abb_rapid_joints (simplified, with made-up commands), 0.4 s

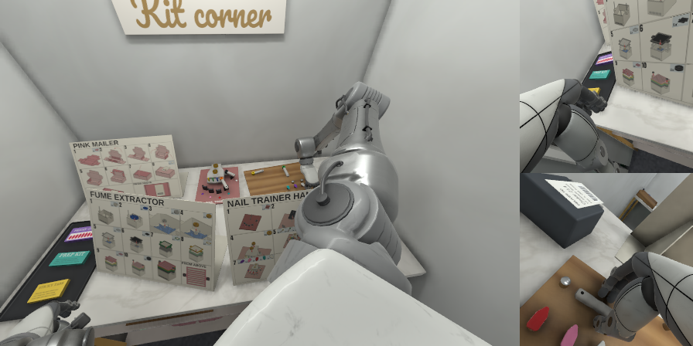R joints 54 94 -121 69 -41 73 -5, 258 -682 24, 0 0 -100, -80 60 0, 28, tips 15 28 134, 26 72 135, 7 73 135, -11 43 71. L joints 13 9 -33 138 -9 -114 34, 469 134 133, 0 0 -100, -100 0 0, 104, tips 9 10 133, 25 -112 135, 6 -113 135, -11 -113 131. Torso joints 794. Base. Head -53 41. Camera 105 -70 660, 45 -60 -66, -80 -61 0
T_ROB_R: MoveAbsJ [54.3,94.0,-121.2,68.6,-41.2,73.3,-5.4], v10, fine, tool0;
T_ROB_R: g_MoveTo 28.2;
T_ROB_R: Set_thumb [14.9,28.3,133.9];
T_ROB_R: Set_index [25.8,72.5,135.3];
T_ROB_R: Set_middle [7.1,72.9,135.0];
T_ROB_R: Set_ring [-10.6,43.4,71.0];
T_ROB_L: MoveAbsJ [12.9,8.9,-33.3,138.2,-8.7,-113.7,33.7], v10, fine, tool0;
T_ROB_L: g_MoveTo 103.7;
T_ROB_L: Set_thumb [8.8,9.9,133.1];
T_ROB_L: Set_index [24.9,-112.5,134.8];
T_ROB_L: Set_middle [6.5,-112.6,135.3];
T_ROB_L: Set_ring [-11.4,-113.3,131.3];
Set_torso [794.0];
Set_base [0.0,0.0,0.0];
Set_head [-52.7,41.3];

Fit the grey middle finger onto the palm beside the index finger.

T_ROB_R: MoveAbsJ [54.3,94.1,-121.2,68.7,-41.3,73.2,-5.3], v10, fine, tool0;
T_ROB_R: g_MoveTo 19.8;
T_ROB_R: Set_thumb [15.9,32.3,133.9];
T_ROB_R: Set_index [25.8,67.4,135.4];
T_ROB_R: Set_middle [7.1,68.9,135.0];
T_ROB_R: Set_ring [-10.6,43.7,70.3];
Set_head [-52.5,41.3];
